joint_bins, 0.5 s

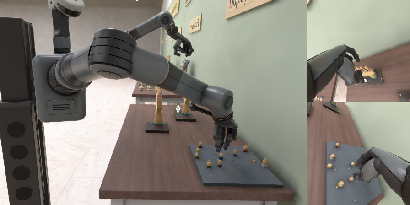R joints 88 93 -101 108 107 -31 -9, 590 -334 825, 0 1 -100, 83 55 1, 20, tips 17 28 124, 25 65 125, 6 65 124, -13 40 67. L joints 98 65 -61 70 -98 85 -151, 659 195 1123, 0 0 -100, -100 -3 0, 14, tips 17 -25 107, 26 -68 110, 6 -44 75, -13 -40 67. Torso joints 511. Base. Camera 130 -974 1156, 29 93 -23, 96 -29 3

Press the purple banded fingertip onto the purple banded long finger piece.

117 127 132 118 148 128 97 53 128 128 128 128 128 128 128 128 128 128 128 128 128 128 128 128 128 128 128 38 128 128 128 128 128 128 128 128 128 128 128 128 128 128 128 128
